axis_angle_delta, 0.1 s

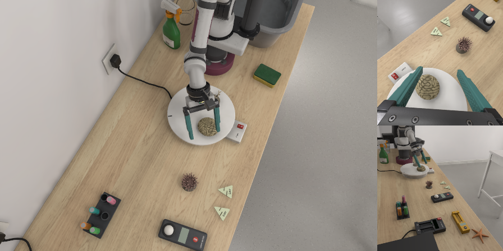R 377 109 128, 37 33 -87, 66 -75 0, 80. Camera 729 202 983, -38 -16 -91, -41 91 1

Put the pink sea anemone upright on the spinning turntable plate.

position: 5.3 0.3 -0.1; rotation: 0.07 -0.15 -0.99 3.0
